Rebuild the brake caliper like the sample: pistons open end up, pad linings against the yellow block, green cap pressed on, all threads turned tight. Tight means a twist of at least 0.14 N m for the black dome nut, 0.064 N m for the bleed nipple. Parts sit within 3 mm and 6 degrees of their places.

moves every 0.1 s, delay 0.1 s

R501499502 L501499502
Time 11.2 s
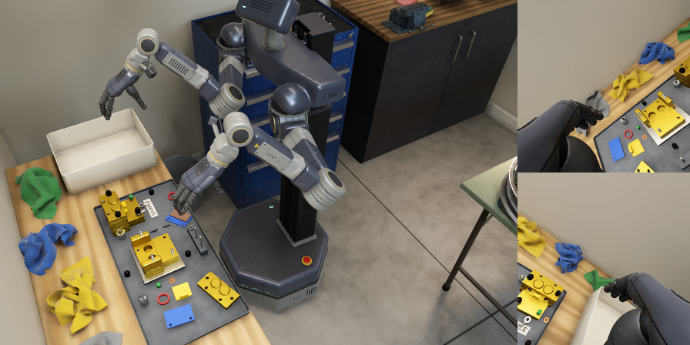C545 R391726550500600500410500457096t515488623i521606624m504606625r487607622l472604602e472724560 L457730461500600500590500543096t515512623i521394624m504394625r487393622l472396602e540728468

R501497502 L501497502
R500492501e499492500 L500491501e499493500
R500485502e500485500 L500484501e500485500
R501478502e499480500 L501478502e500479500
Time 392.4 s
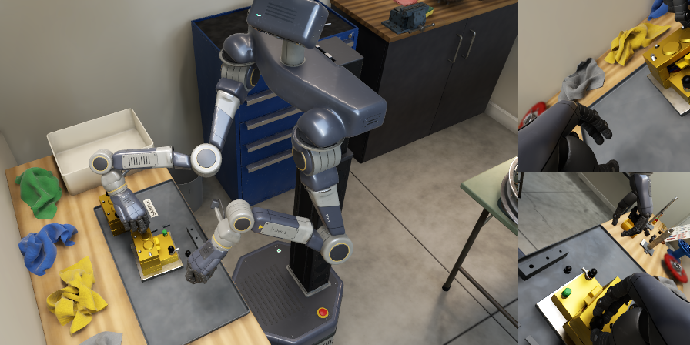C545 R404785482500600501562501421013t514531624i524559626m506558626r490540566l479539559e460739506 L457785437500600500588500547028t515475624i523432626m506432626r490460566l478461560e550770453

R501499501500553500500t503516495r500500497
R501499501500554500500i499491497m500493497r500500497l501501498e549498492
R500499501500554501500l501501498
R500499501500554501500r500500497l501501498e553490496
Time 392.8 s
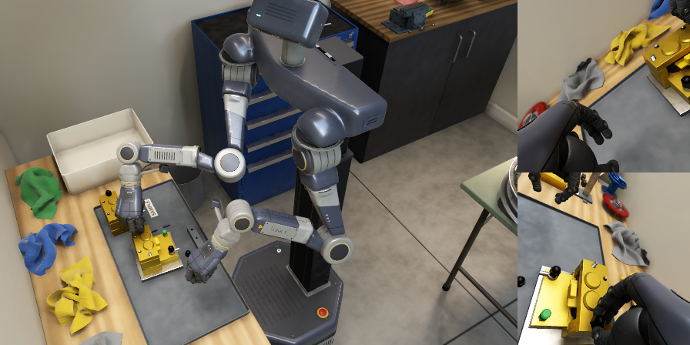C545 R404786482501600501487501401009t514534624i523559625m506557624r490540562l479540556e479740502 L457784438500600500588500547028t515475624i523432626m506432626r490460566l478461560e550770453

R501499501500553501500r500500497l500500498
R501499501500551501500e543477495
R500499501500545501500r500501497l500500498
R500499500501539501500
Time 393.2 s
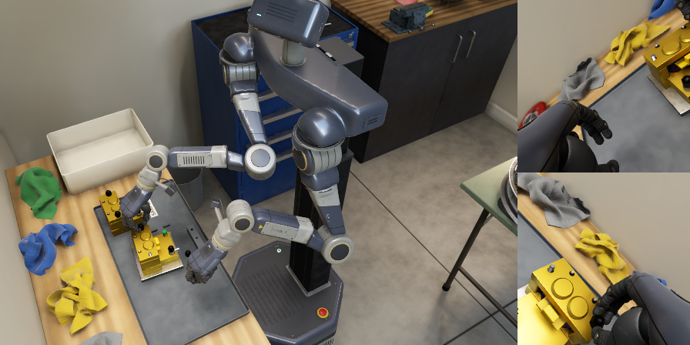C545 R404786483501600500419501442009t515534624i524559625m506556625r491540559l479540554e500733501 L458785437500600500588500547028t515475624i523432626m506432626r490460566l478461560e550769453

R500499500501536501500
R500499500500534501500m500495498r499501499l500501499e505480494
R500499500500534500500
R499499500500534500500
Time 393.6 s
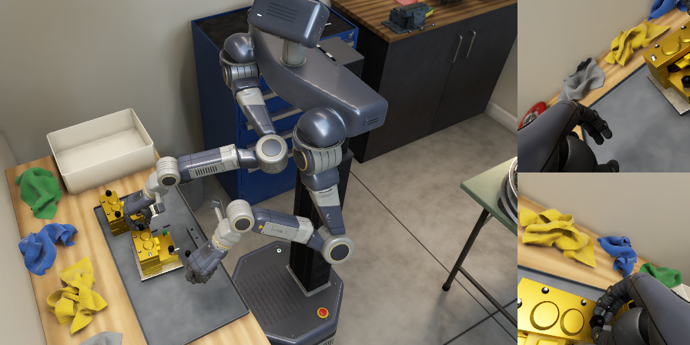C545 R405786483500600501400500495009t515533624i524559625m506556624r490541557l479541552e507723498 L458785438500600500588500547028t515475624i523432626m506432626r490460566l478461560e550769453

R499499500500538501500t503515495r500502499l500501499e487504497
R500499500500544501500
R499499501500548501500e465498491
R499500501500552500500
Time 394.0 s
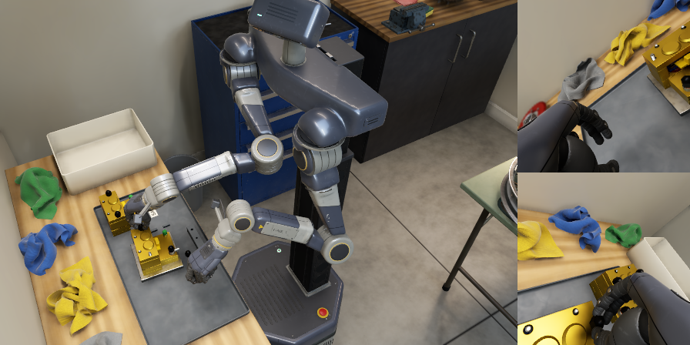C545 R405786483500600501414500551009t514533624i524558625m506556625r490543556l478542551e501724497 L458785438500600500588500547028t515475624i523432626m506432626r490460566l478461560e550770453

R499500501500553500500e445489491
R499500501500549500500
R499500502500541500500
R499499502499531500500
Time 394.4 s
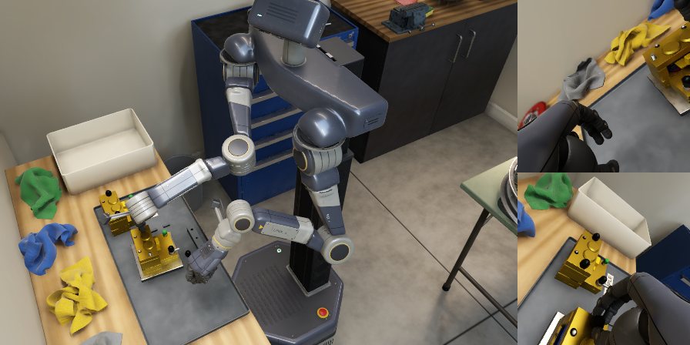C545 R405786482500600501474499596009t514533624i524558625m506556625r490543556l478542551e480720493 L458785437500600500588500547028t515475624i523432626m506432626r490460566l478461560e550770453

R499499503499520500500t505516495m499494497e472492501
R499499503500509499500
R499499503500503499500
hold
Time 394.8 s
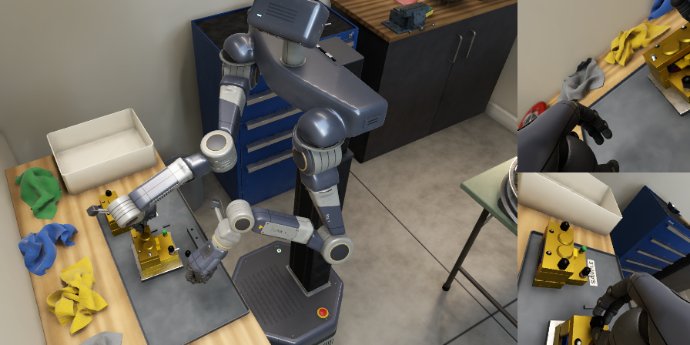C545 R405786482500600501505499600009t514533624i524558625m506556625r490543556l478542551e469717494 L458785437500600500588500547028t515475624i523432626m506432626r490460566l478461560e550770453

hold
R499499503500498500500t503510497i498494498m500497499
R499498503500495500500t500502500i500499500m500499500
R499497503500491499500t500499500i500501500m500501500
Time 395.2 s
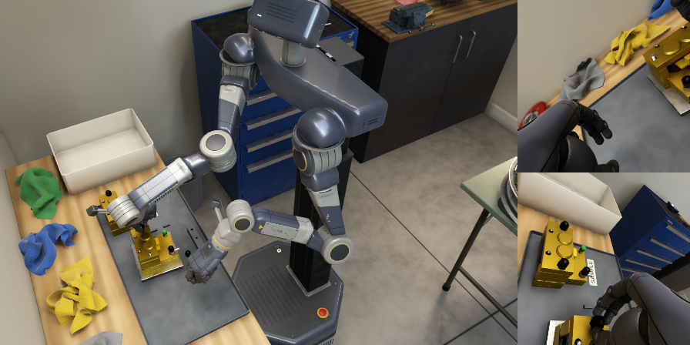C545 R405786482500600501505499600009t514533624i524558625m506556625r490543556l478542551e470717494 L458785437500600500588500547028t515475624i523432626m506432626r490460566l478461560e550770453

R499497503500485499500t500498500i501503500m500503500
R499497503500476500500t500497500i500504500m500504500
R501496502500466500500t501495500i500507500m500509500r500499501l500499501e539508499
R502497501500456499500t502494500i500507500m500509500r500499502l500500503e549508503
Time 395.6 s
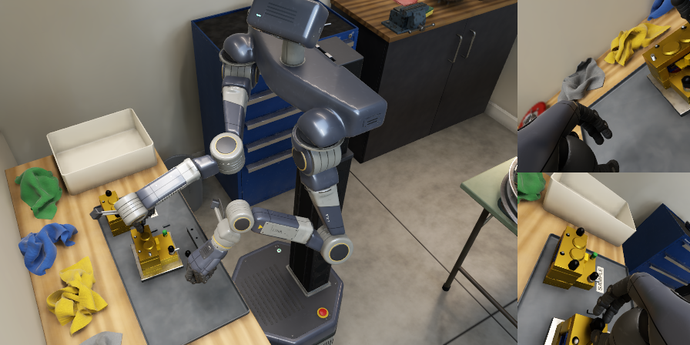C545 R404785483500600501481499598016t513529624i525561625m506559625r490543556l478542551e478720493 L457785437500600500588500547028t515475624i523432626m506432626r490460566l478461560e550770453

R501499501500448499500t501496500i500505500r500498506l500499504
R500499502500448500500t501499500m501503500r500499504l501498506e546506509
R500499502500451500500i499501500r500499507 Le499499498
R500499501500456500500r500499505l500499502
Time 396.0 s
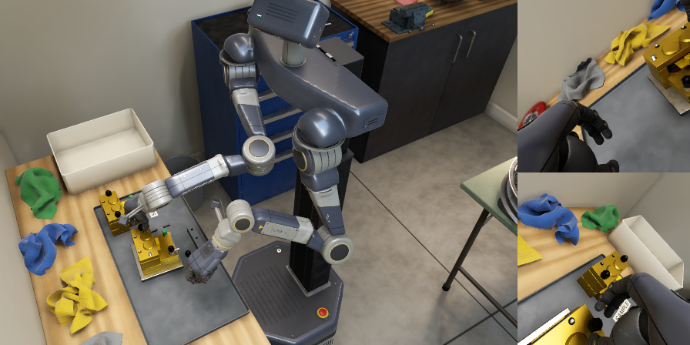C545 R404784483500600500420500560028t515524624i524568625m506568625r490541561l478541555e499723496 L458785437500600500588500547028t515475624i523432626m506432626r490460566l478461560e550770453

R500500501500463500500l500500502
R501500501500467500500
R501500501500468500500r500500501e500493498
R500500502501469500500
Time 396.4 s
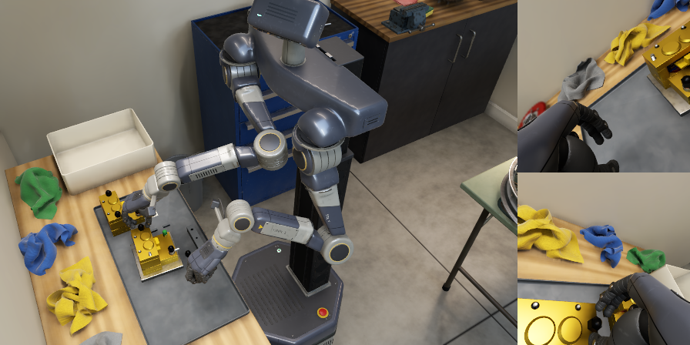C545 R404784483501600500400501504028t515525624i523568625m507568625r490540565l478540558e506718496 L458785437500600500588500547028t515475624i523432626m506432626r490460566l478461560e550769453

R500499502501469500500l501499501
R500499501500468500500
R500500500499464500500
R500500500499456499500
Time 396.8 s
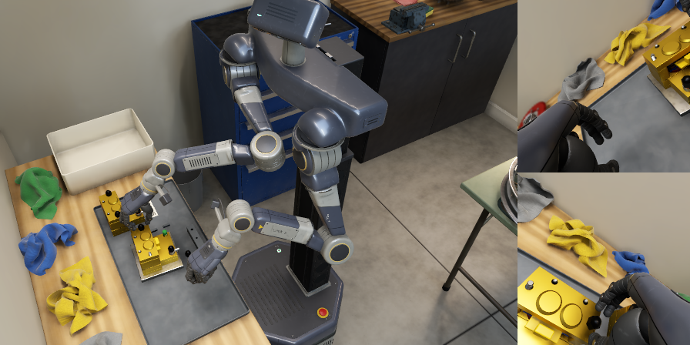C545 R404784483500600501409501458028t515525624i523568625m507568625r490540566l479539560e503721496 L458785437500600500588500547028t515475624i523432626m506432626r490460566l478461560e550769453

R500500500500449499500e457525503
R501500500500445500500e449517503
R501500500499444499500
R501501501499448499500e448509507
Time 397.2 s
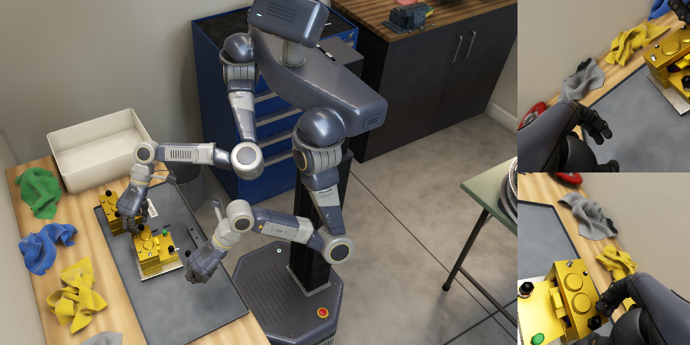C545 R404784482499600502462501408028t515525624i523568625m507568625r490540566l479539560e486731497 L458785437500600500588500547028t515475624i523432626m506432626r490460566l478461560e550769453

R502502502500456499500
R502502501500467499500
R501502501500478499500
R501501501500490499500
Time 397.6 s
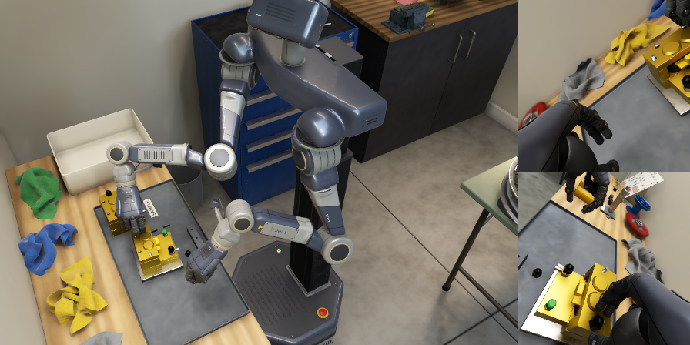C545 R404785482499600501527501404028t515525624i523568625m507568625r490540566l479539560e469735501 L457785437500600500588500547028t515475624i523432626m506432626r490460566l478461560e550769453

hold
hold
Rt500502500i500499500m500499500
R500499501500501500500t500505500i500495500m500496500
hold
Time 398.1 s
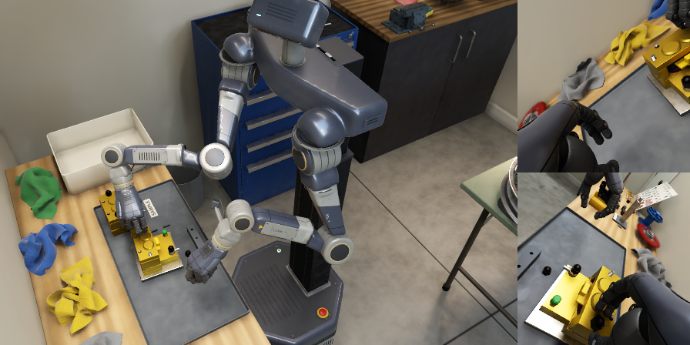C545 R404785482500600501536501407028t515525624i523568625m507568625r490540566l479539560e466735502 L458784437500600500588500547028t515475624i523432626m506432626r490460566l478461560e550769453

R501500501500502500500t500505500i500495500m500496500
R501500501500503500500t500504500i500495500m500496500
R501499501500505500500t500504500i500495500m500496500
R500499502500509501500t500504500i500495500m500495500e507497497
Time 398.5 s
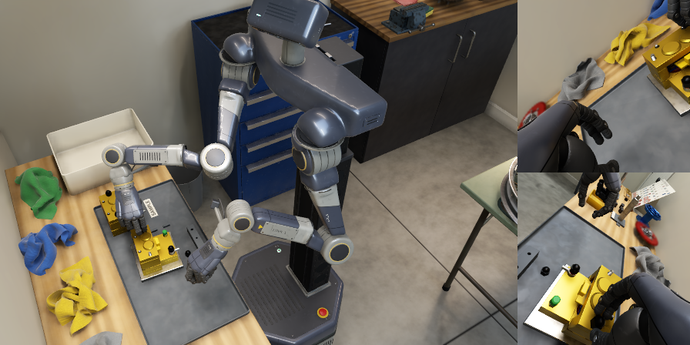C545 R404785482500600501533501406017t515531624i524562625m507563625r490540566l479539560e467735502 L457785437500600500588500547028t515475624i523432626m506432626r490460566l478461560e550769453

R500500502500513501500t500499500i500500499m500495500
R501499501499522500500t500499500i500500499m500498500
R501500501500532500500t501507498i499495499m500499499r500500499l500500499e528497494
R501500501500543501500t502514496i499492499m499497498r500500497l500500497
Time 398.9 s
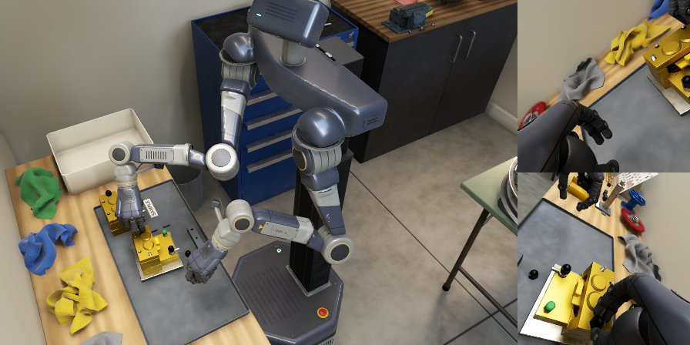C545 R404785482500600501511501401014t515531625i524561625m507559626r490540566l479539560e472734500 L458785437500600500588500547028t515475624i523432626m506432626r490460566l478461560e550769452

R501499501500552501500t502515495i499491498m499495497l501500497e550489493
R501499501500555501500t503516495m499494497r500500497
R501499501500554501500t503517494i498490496r500500497l501501497e547478497
R500499500500546501500t503516495
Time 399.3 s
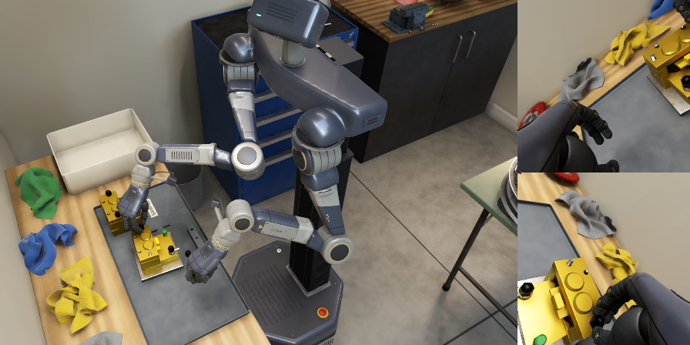C545 R404786482501600501441501420010t514534624i524559626m506558624r490540563l479539557e493730497 L458785438500600500588500547028t515475624i523432626m506432626r490460566l478461560e550770453

R500499500500537501500r500500497e522471495
R500499501500533501500r500500497l500500498
R500499500501532501500
R500499500501531501500t503514496i498492497m500497499r500501497l500500498
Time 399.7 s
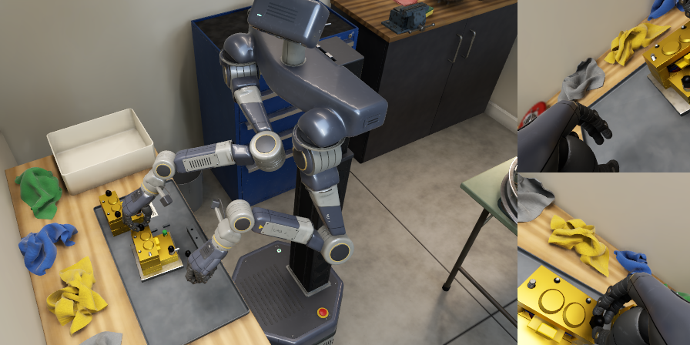C545 R405786483501600500405501469009t514534624i524559625m506557624r491540560l479540554e504718495 L458785437500600500588500547028t515475624i523432626m506432626r490460566l478461560e550769453

R500499500499530501500t504512496m500498499l500501498
R499499500499530500500t504514496m500497499e500519505
R499499500500535500500t504516495i498491497r499501499e492534508
R499499500500542501500t505517494m500496498l500501499e482532506
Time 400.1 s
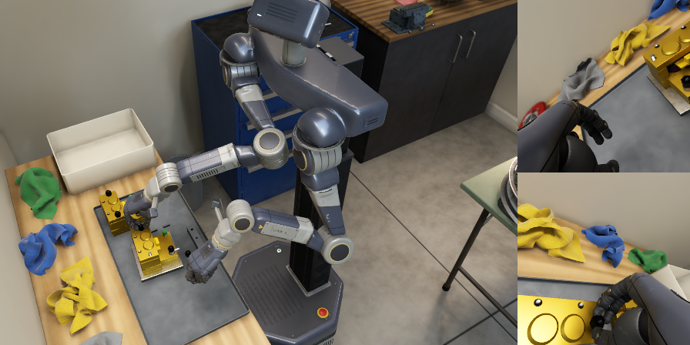C545 R405786482501600500401500515010t513534624i524559625m506557624r491541557l479541552e506719496 L458785438500600500588500547028t515475624i523432626m506432626r490460566l478461560e550769453

R499500500500546501500r499501499
R499500500500551500500i498490496r500501499
R498500501500555500500e446488489
R498501502500552500500
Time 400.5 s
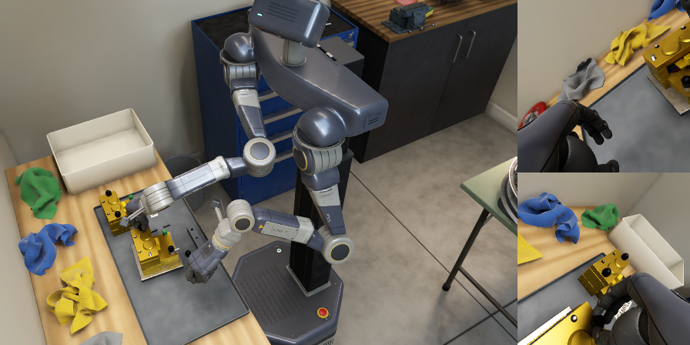C545 R405786482500600501434499575009t513534624i524559625m506558624r490542556l478541551e494726496 L458784438500600500588500547028t515475624i523432626m506432626r490460566l478461560e550769453

R499500502500546500500e444482496
R499500502500535500500
R499500502499523499500
R499500503499512499500
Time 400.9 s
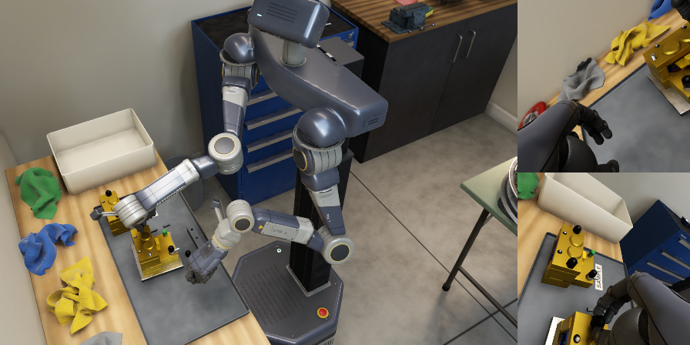C545 R405786482499600501496499600009t513534624i524559625m506558624r490542556l478542551e472719494 L458785437500600500588500547028t515475624i523432626m506432626r490460566l478461560e550769453

hold
hold
R499499503500498499500t504511497i498492498m500497500r500501500
R499499503500496499500t501503499i500498499m500499500r500501500
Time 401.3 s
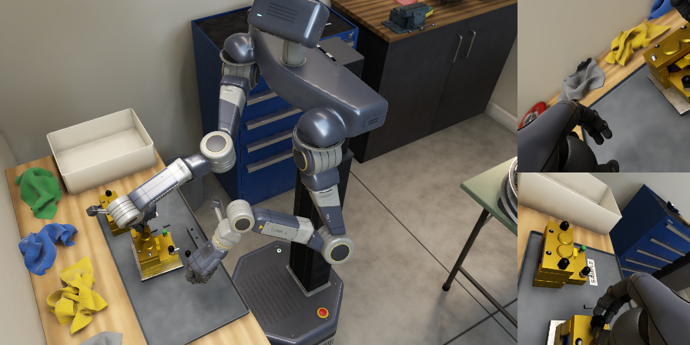C545 R405786482499600501506499600009t513534624i524559625m506558624r490542556l478542551e469719494 L458785437500600500588500547028t515475624i523432626m506432626r490460566l478461560e550769453

R499498502500492500500t500499500i500501500m500501500r500499500
R499497502500486500500t500498500i500502500m500502500r500499500e515500497
R500496502500478499500t500497500i500504500m500503499
R501496502500469499500t501496500i500505500m500504500
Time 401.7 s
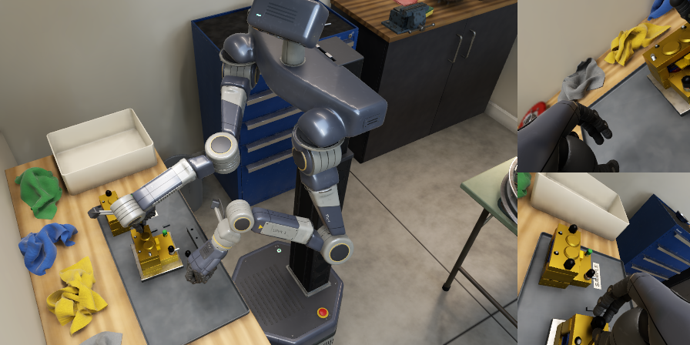C545 R404785482499600501493499600013t512532624i524560625m505560625r490542556l478542551e473719493 L457785437500600500588500547028t515475624i523432626m506432626r490460566l478461560e550769453

R501497502500459499500t502494500i500507500m500508500r500498503l501498502e546511503
R501498501500452500500r500499506l500498505
R502499501500449500500m501504501r500499505e548508509
R501499502500449500500
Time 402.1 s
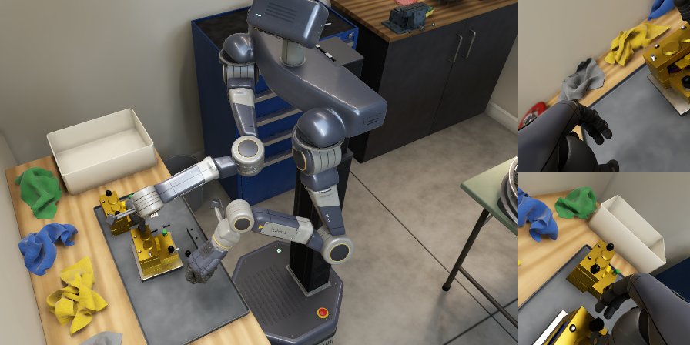C545 R404784482500600500438500578026t514526624i524567625m506567625r490540559l479540553e493723495 L458784437500600500588500547028t515475624i523432626m506432626r490460566l478461560e550769453

R500499502500455500500r500500502l500501503
R500500501500461500500r500500502e517491502
R501500501500464500500t501500500l500500503
R501499501501466500500m500501500r500500502e503494499
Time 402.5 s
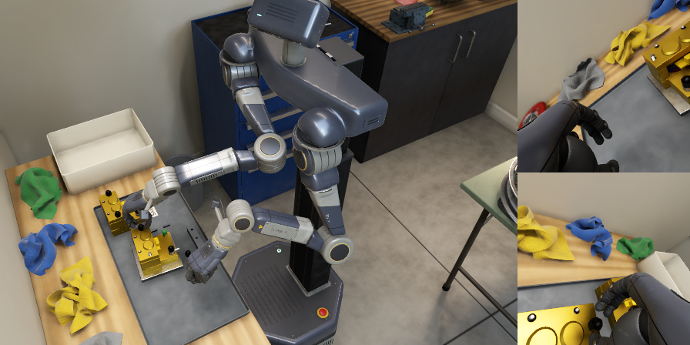C545 R405784482501600500402501520028t514525624i524568625m506568625r490540563l478540557e506722497 L458785438500600500588500547028t515475624i523432626m506432626r490460566l478461560e550770453

R500499502501467500500r500500502
R500500502500467500500r500500502
R500500502500464500500l501499501
R500500501500460500500
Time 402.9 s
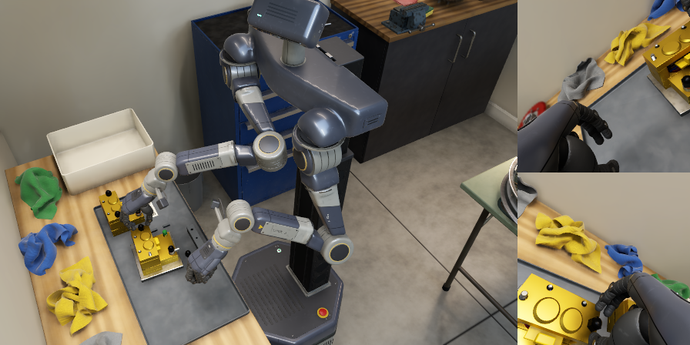C545 R405784482501600501405501470028t515525624i524568625m507569626r490540565l478540559e505721496 L458785437500600500588500547028t515475624i523432626m506432626r490460566l478461560e550769453

R500499500499456500500
R501500500499451499500e459521502
R501500500500448499500
R501500501500447499500e447511504
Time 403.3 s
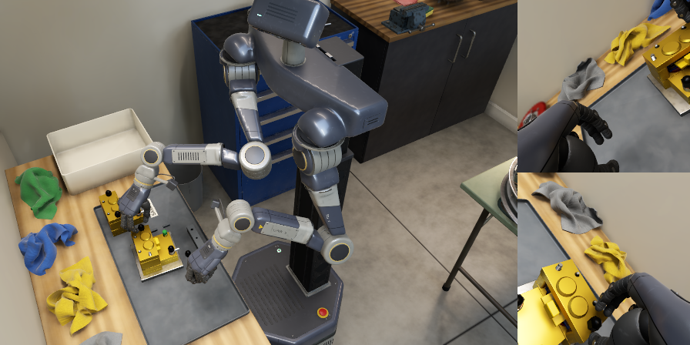C545 R404784482500600501444501417028t515525624i524568625m506569626r490540566l479539560e492731498 L458784438500600500588500547028t515475624i523432626m506432626r490460566l478461560e550769453

R501501502500449499500
R501502501500454499500
R502503502500462498500e465501507
R502502502500472499500
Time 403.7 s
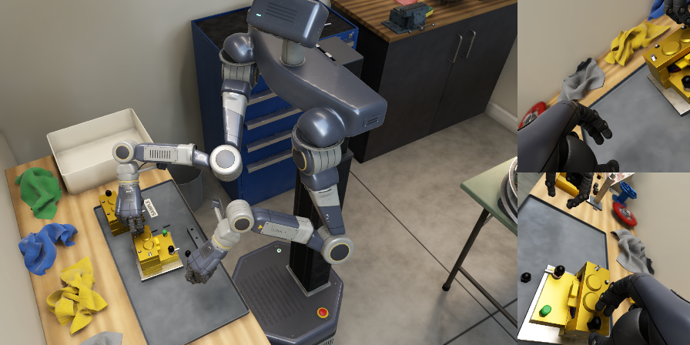C545 R404784482499600501516501401028t515525624i524568625m506569626r490540566l479539560e472736501 L457785437500600500588500547028t515475624i523432626m506432626r490460566l478461560e550769453

R501501501500483499500
R501501502500493499500
R500500501500498500500
R500499501
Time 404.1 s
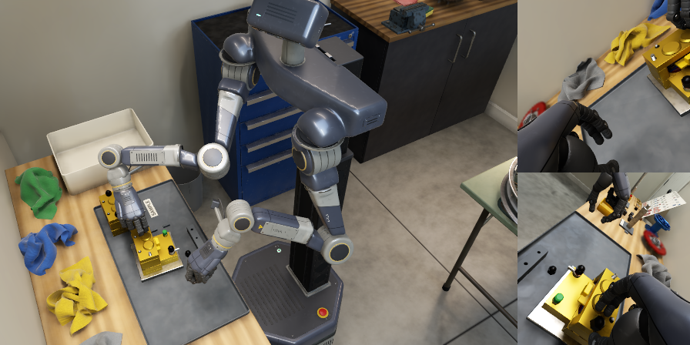C545 R405785482500600501544501410028t515525624i524568625m506569626r490540566l479539560e464736503 L458785437500600500588500547028t515475624i523432626m506432626r490460566l478461560e550769453

hold
hold
Rt500502500i500496500m500496500
R501499501500501500500t500504500i500495500m500494500
R501499501500502500500i500495500
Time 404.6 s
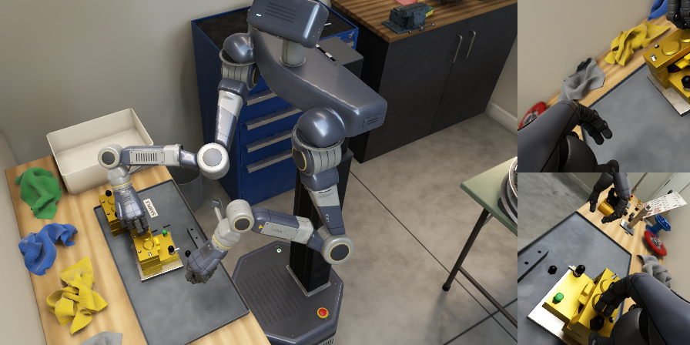C545 R404785482500600501544501410028t515525624i524567625m506568626r490540566l479539560e464736503 L458785437500600500588500547028t515475624i523432626m506432626r490460566l478461560e550769453

R501500501500502500500t500504501i500494500m500494500
R500500501500503500500t500503500i500495500m500494500
R500500501499504500500t500504500i500494500m500494500
R500500501499507500500t500505500i500499500m500499500
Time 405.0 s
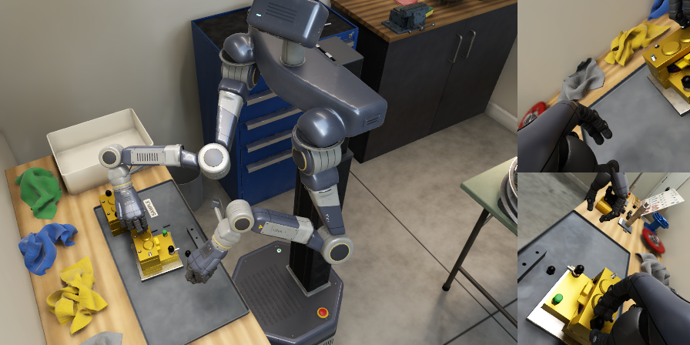C545 R405785482500600501541501409016t515530625i524561626m507561626r490540566l479539560e465736502 L458785437500600500588500547028t515475624i523432626m506432626r490460566l478461560e550769453

R501500502500512500500m500500499
R501500502500520501500t500505498i499495498m500496498l500500499
R500499501500529501500t501511496i498491497m499492497r500500498l500500498e525497493
R501499501500540500500t502516494i498488496m499490496r500500497l501500497
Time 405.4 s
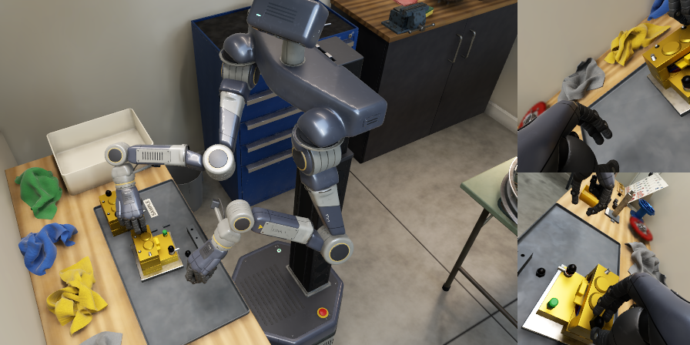C545 R404785482500600501522501403013t515532625i524560626m507559625r490540566l479539560e470736502 L457785437500600500588500547028t515475624i523432626m506432626r490460566l478461560e550769453

R501499501500548500500t503513496i498491497m499493497e545493493
R501499501500551501500t503511497i499493498m500496499r500500497l501501497
R501499501500551501500t504513496i498492497m500496498r500500497e549485496
R501499501500549501500t504515495i498491497m500495498l500500498
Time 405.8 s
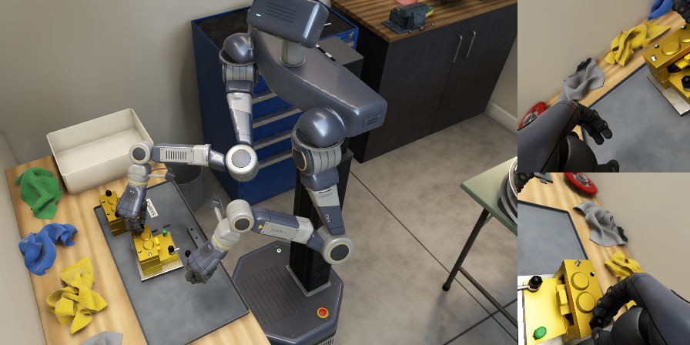C545 R404785482501600501455501411009t514533624i524558625m506556625r491540563l479539556e489733499 L458784437500600500588500547028t515475624i523432626m506432626r490460566l478461560e550769453

R501500501500546501500m500494497r500500497l500500498e534473496
R500500501501541501500t504515495i498490496l500500498
R500500501501535501500r499501497l500501498
R500500500500531500500t503514496l500501498e506477495
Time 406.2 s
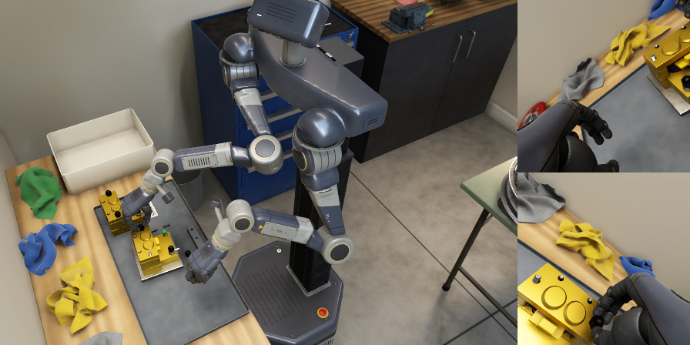C545 R404786482501600501408501461009t514534624i524559626m506556625r491540559l479539554e504722497 L458785437500600500588500547028t515475624i523432626m506432626r490460566l478461560e550769453

R500500500500530500500t503510497i498492498m500497499
R500500500500531500500t503512496i498492497r500501499l500501499
R500500500500532501500t504514495i498491497m500496498l500501499
R500500499500533501500t504516495m499495498r500501499e492525505
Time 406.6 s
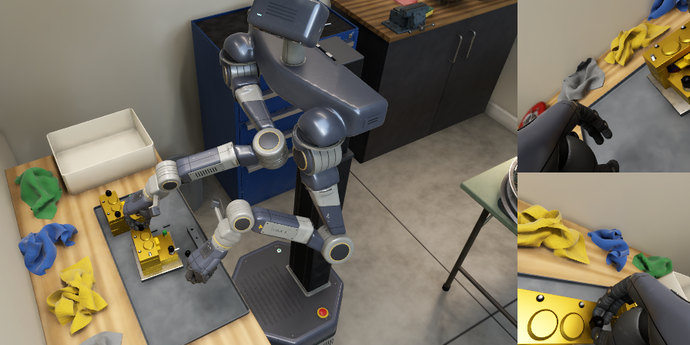C545 R405786483501600501400501508010t514533624i524558626m506556625r490541557l479541552e506718496 L458785438500600500588500547028t515475624i523432626m506432626r490460566l478461560e550769453

R500500500500541500500r500501499l500501499e479524502
R500500500499549500500t505516495
R499501500500552500500i498490497m500495498r500502499
R499501501500552500500e447488490
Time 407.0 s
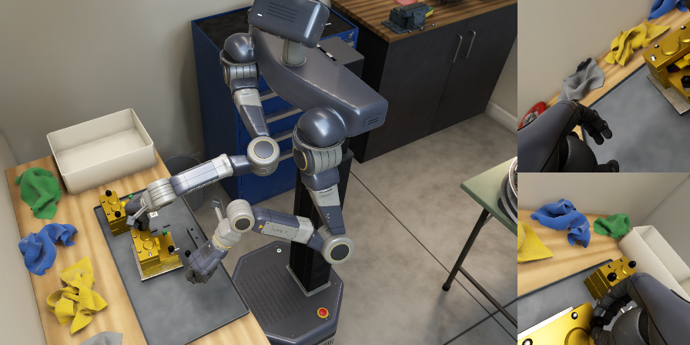C545 R405786482500600500423500564009t514533624i524558625m506556625r490542556l478542551e498725496 L458784438500600500588500547028t515475624i523432626m506432626r490460566l478461560e550769453

R499501501500548500500
R499501501500542500500e447484497
R499501501499532500500
R499501502499522499500
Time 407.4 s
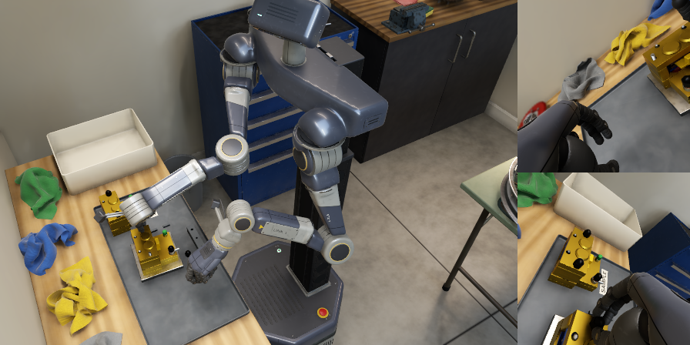C545 R405786482499600501485498599009t514533624i524558626m506556625r490543555l478542551e476720493 L458785437500600500588500547028t515475624i523432626m506432626r490460566l478461560e550770453

R499501502499512499500
hold
hold
R499500502500498499500t505512496i498492497m500496498
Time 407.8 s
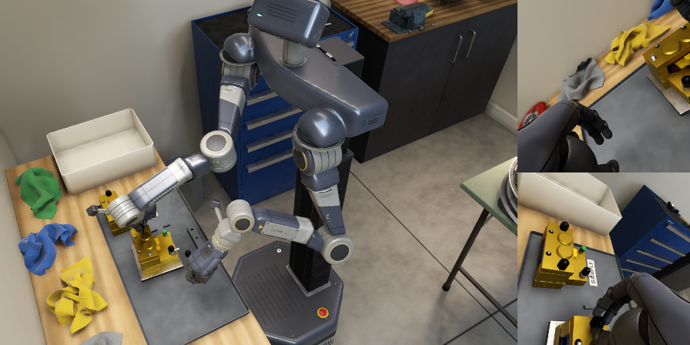C545 R405786482499600501506499600009t514533624i524558626m506556625r490543555l478542551e469718494 L458785437500600500588500547028t515475624i523432626m506432626r490460566l478461560e550770453

R499500502500496499500t502504499i499497499m500499499
R499499502500491499500t500499500i500501500m500501500
R499497502500485500500t500498500i500502500m500502500
R499496502500476500500t500497500i500503500m500503500e527503497
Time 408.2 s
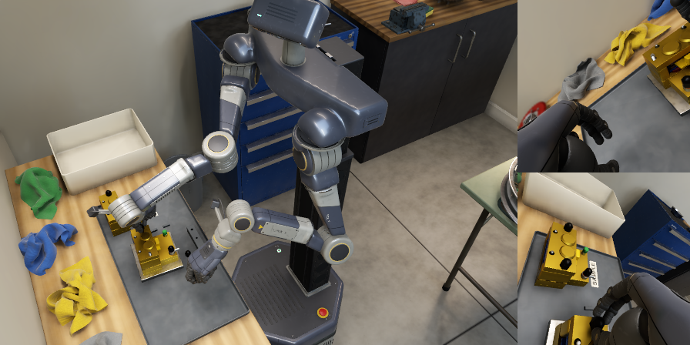C545 R405785482500600501498499600011t513532624i524559626m506557625r490543555l478542551e471719494 L458785437500600500588500547028t515475624i523432626m506432626r490460566l478461560e550770453

R500497501500467499500t500497500i500504500m500504500e537504499
R501498501500456499500t501493500i500509500m500511500r500498504l500498504
R501498501500448499500t501495500m500511500l500499503e553511507
R501498501500448500500t501498500m500507500r500498507l501498506
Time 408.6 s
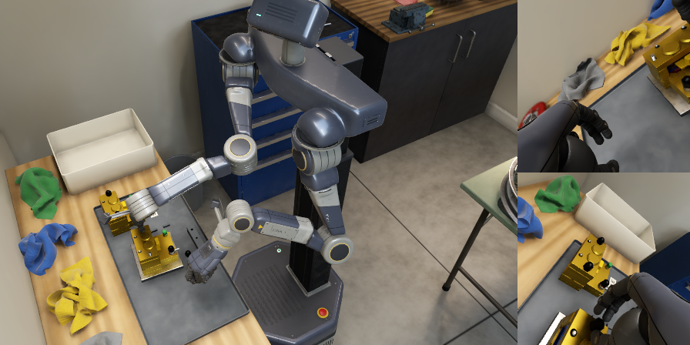C545 R404785482500600501450500587020t513528624i524563626m506562625r490543556l478542551e488721494 L457785437500600500588500547028t515475624i523432626m506432626r490460566l478461560e550769453

R500499502500451500500t501500500m500501500l500500503e536500508
R500499502500456500500r500500503l500500503
R500499501500461500500r500500502l500500502
R500500501500465500500r500500502
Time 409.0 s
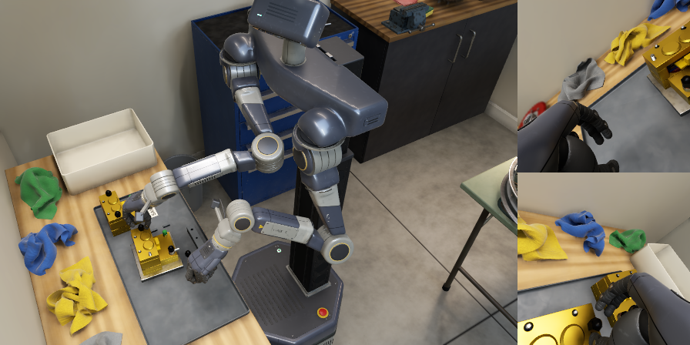C545 R404784482501600501405501530029t515525624i524569626m506569625r490541563l478540556e504721497 L458784438500600500588500547028t515475624i523432626m506432626r490460566l478461560e550769453

R500500501500466500500e502508503
R500499502500465500500r500500502l500500501e498534511
R501499501500464500500e492539513
R501499500500461500500r500499501
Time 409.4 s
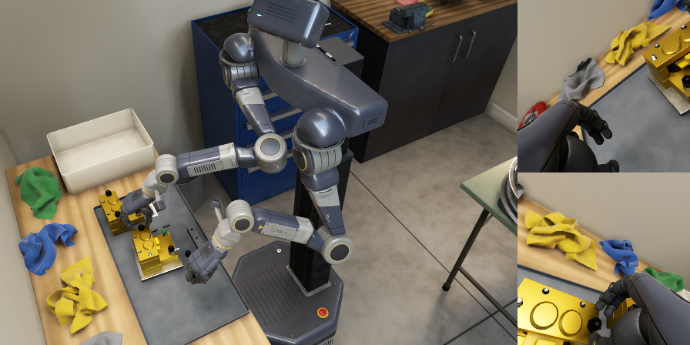C545 R404784483501600501403501477029t515525624i524569626m506569625r490541565l478540558e506725498 L458785437500600500588500547028t515475624i523432626m506432626r490460566l478461560e550770453

R501500500500455499500l501499501
R501500500500449499500
R501501499500446499500e450516502
R501501500499445499500
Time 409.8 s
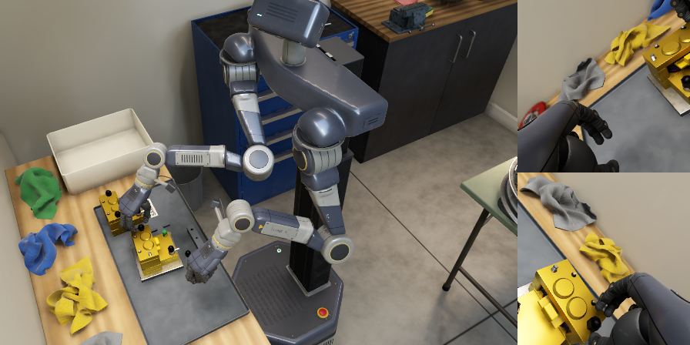C545 R404784482500600502438501422029t515525624i524569626m506569625r490540566l479539559e494738502 L458785437500600500588500547028t515475624i523432626m506432626r490460566l478461560e550769453

R501502502499449498500e448501502
R502503503500455498500e455495502
R502501501500466499500
R501501502500478499500
